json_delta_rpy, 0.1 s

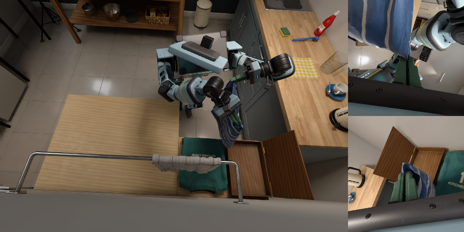R 669 -2 460, 63 53 -56, 35 -84 -40, 2. L 460 35 491, -8 -87 -49, -5 -49 87, 3. Base. Camera 886 -366 1131, -40 11 -91, 18 98 4

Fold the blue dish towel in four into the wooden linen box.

{"right": {"grip": 0.00}, "left": {"grip": 0.00}}
